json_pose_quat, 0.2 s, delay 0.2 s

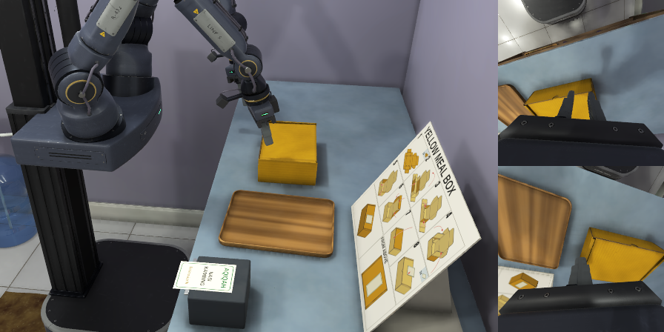R 522 -117 951, 24 8 -97, -34 94 0, 0. L 442 124 950, 24 -9 -97, 35 94 0, 26. Base. Camera 597 -1278 1593, -9 84 -53, 99 12 2
{"right": {"position": [0.522, -0.117, 0.951], "rotation": [0.128, -0.172, 0.977, 0.021], "gripper": 0.000}, "left": {"position": [0.442, 0.124, 0.950], "rotation": [0.127, 0.174, 0.976, -0.025], "gripper": 0.026}, "base": [0.000, 0.000, 0.000]}

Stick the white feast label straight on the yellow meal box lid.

{"right": {"position": [0.521, -0.118, 0.951]}, "left": {"position": [0.441, 0.123, 0.951]}, "base": [-0.069, -0.072, 0.002]}
